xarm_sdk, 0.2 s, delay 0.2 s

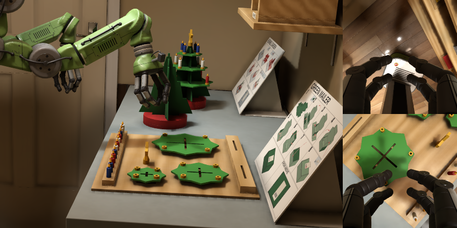R 489 -399 148, 9 -40 -91, -98 -17 -2, 24, tips 18 -20 147, 18 20 146, -18 20 147, -18 -21 146. L 440 200 63, -1 0 -100, 35 -94 0, 26, tips 18 21 146, 18 -21 147, -18 -21 147, -18 21 147. Base. Camera -411 -1868 578, 53 81 -26, 84 -53 6
right.set_servo_cartesian([489.2, -399.4, 148.5, -178.6, -24.3, -80.6])
right.set_gripper_position(161)
right.move_thumb(18.4, -20.1, 146.7)
right.move_index(18.4, 19.8, 146.4)
right.move_middle(-18.4, 19.9, 146.6)
right.move_ring(-18.4, -20.6, 146.2)
left.set_servo_cartesian([440.0, 199.8, 63.1, -179.8, 0.3, 20.3])
left.set_gripper_position(176)
left.move_thumb(18.4, 21.1, 146.4)
left.move_index(18.4, -21.0, 146.8)
left.move_middle(-18.4, -20.9, 146.8)
left.move_ring(-18.4, 21.0, 146.8)
base.move(0.0, 0.0, 0.0)

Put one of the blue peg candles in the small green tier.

right.set_servo_cartesian([412.7, -465.8, 131.2, -178.9, -17.5, -92.1])
right.set_gripper_position(163)
right.move_index(18.4, 20.1, 146.5)
right.move_middle(-18.4, 20.0, 146.8)
right.move_ring(-18.4, -20.1, 146.3)
left.set_servo_cartesian([439.4, 199.6, 63.5, -179.8, 0.3, 20.3])
left.set_gripper_position(177)
left.move_thumb(18.4, 20.6, 146.3)
left.move_index(18.4, -21.3, 146.9)
left.move_middle(-18.4, -21.3, 146.9)
left.move_ring(-18.4, 21.3, 146.9)
base.move(-0.1, 0.0, 0.0)
